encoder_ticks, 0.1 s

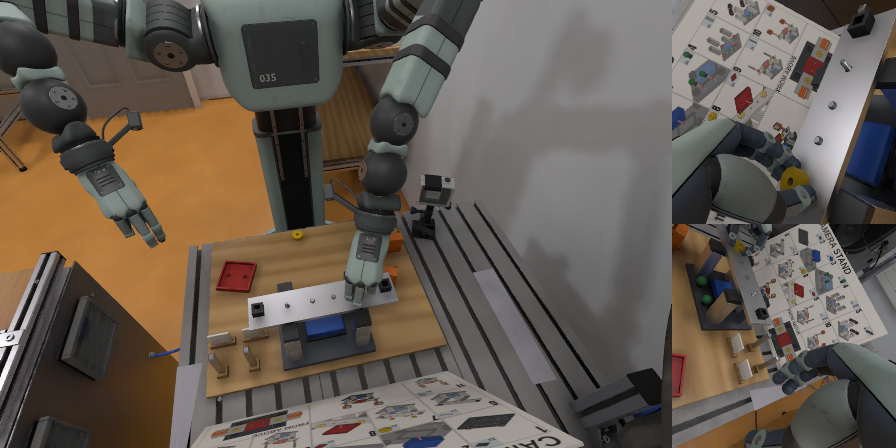R joints 161 64 22 128 41 -5 -64, 436 -266 222, 0 -1 -100, 86 51 -1, 44, tips 12 11 105, 20 68 106, 6 68 105, -8 34 55. L joints 123 10 33 98 19 7 -27, 564 52 134, 0 0 -100, -91 42 0, 15, tips 16 -26 104, 19 -54 105, 5 -54 105, -8 -36 47. Torso joints 746. Base. Camera 844 -40 635, -65 13 -75, 20 98 0
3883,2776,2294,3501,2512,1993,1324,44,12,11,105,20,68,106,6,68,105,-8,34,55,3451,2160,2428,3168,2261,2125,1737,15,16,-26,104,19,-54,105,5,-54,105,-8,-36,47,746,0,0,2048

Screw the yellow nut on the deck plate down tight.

3883,2776,2295,3501,2512,1993,1324,45,12,11,105,20,68,106,5,68,105,-8,34,55,3445,2183,2406,3150,2184,2072,1616,0,11,-50,93,18,-41,101,5,-41,100,-8,-36,47,746,0,0,2048
